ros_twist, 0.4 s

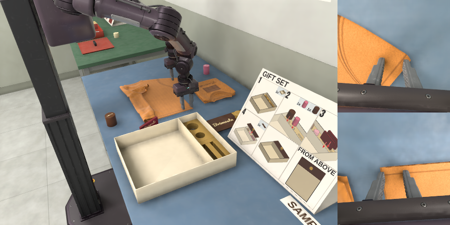R 469 -163 18, 0 0 -100, -100 2 0, 33. L 553 152 18, 0 1 -100, 100 -1 0, 33. Base. Camera 3 -1191 706, 28 79 -54, 92 -39 -9

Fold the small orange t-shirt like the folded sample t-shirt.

right_twist: {linear: {x: 0.000, y: -0.002, z: -0.005}, angular: {x: 0.00, y: 0.00, z: 0.00}}
right_gripper: {position: 0.033}
left_twist: {linear: {x: 0.001, y: 0.001, z: -0.007}, angular: {x: 0.00, y: 0.00, z: 0.00}}
left_gripper: {position: 0.033}
cmd_vel: {linear: {x: 0.000, y: 0.000}, angular: {z: 0.000}}
